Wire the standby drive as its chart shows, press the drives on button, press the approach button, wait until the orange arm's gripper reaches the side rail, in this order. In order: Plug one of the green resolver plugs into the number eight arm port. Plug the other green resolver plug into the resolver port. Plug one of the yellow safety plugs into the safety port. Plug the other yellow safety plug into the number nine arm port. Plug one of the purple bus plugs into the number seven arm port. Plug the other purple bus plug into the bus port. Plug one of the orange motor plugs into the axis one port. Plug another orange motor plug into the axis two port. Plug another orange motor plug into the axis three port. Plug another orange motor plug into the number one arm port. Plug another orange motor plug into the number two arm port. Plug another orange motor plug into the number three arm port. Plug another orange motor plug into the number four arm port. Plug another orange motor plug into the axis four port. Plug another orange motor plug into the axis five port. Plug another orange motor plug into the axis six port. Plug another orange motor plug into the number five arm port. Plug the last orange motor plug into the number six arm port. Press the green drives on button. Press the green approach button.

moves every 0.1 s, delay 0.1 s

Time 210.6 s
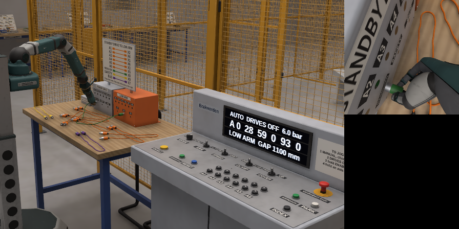C516 R352723999499557582534578447004t515534624i516561625m507545563e312602999

hold
hold
hold
hold
hold
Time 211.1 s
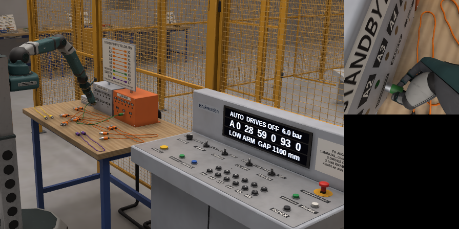C516 R352723999499557582534578447004t515534624i516561625m507545563e312602999

hold
hold
hold
hold
hold
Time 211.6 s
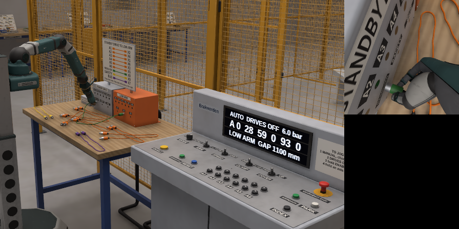C516 R352723999499557582534578447004t515534624i516561625m507545563e312602999

hold
hold
hold
hold
hold
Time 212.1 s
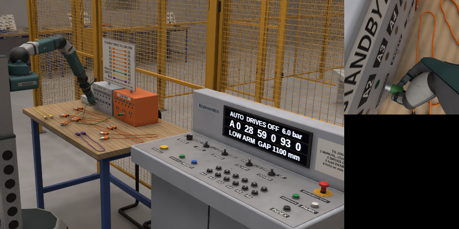C516 R352723999499557582534578447004t515534624i516561625m507545563e312602999

hold
hold
hold
hold
hold
